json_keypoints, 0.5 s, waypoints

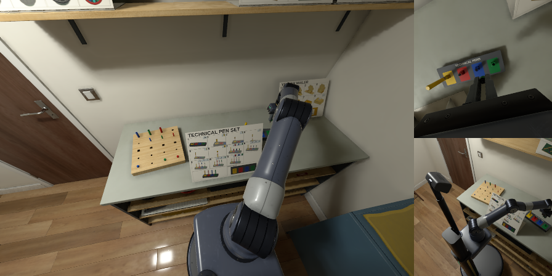R 619 -388 997, 15 -1 -99, -11 -99 0, 12. Base. Head -9 49. Camera 18 139 1598, 64 -11 -76, -16 -99 0
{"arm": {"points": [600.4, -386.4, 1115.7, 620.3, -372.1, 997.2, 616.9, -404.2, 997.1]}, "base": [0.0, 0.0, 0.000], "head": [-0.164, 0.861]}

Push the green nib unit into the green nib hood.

{"arm": {"points": [603.8, -426.2, 1046.8, 623.4, -418.3, 928.2, 621.1, -438.5, 928.3]}}
